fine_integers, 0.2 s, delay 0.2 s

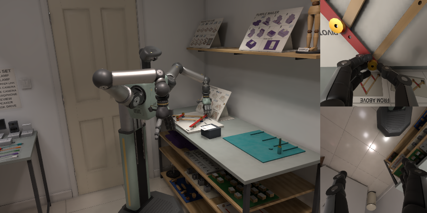R 378 -346 296, 0 -1 -100, 0 100 -1, 126, tips 0 -75 145, 23 74 147, 0 74 147, -23 74 147. L 196 718 73, 0 -1 -100, -72 69 0, 19, tips 0 16 144, 23 -12 144, 0 -20 146, -23 -12 144. Base. Camera 1054 -1448 800, -51 82 -27, 85 52 -5
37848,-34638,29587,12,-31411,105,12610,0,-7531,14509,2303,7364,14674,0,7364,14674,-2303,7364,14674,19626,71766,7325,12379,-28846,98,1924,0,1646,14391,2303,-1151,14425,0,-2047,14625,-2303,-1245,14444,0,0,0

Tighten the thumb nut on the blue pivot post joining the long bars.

37846,-34626,29577,11,-31415,101,12610,0,-7528,14510,2303,7360,14675,0,7360,14675,-2303,7360,14675,19812,71808,7308,-1240,-31392,50,462,0,751,14090,2303,-1160,14421,0,-1065,14336,-2303,-1285,14432,5,-4,0
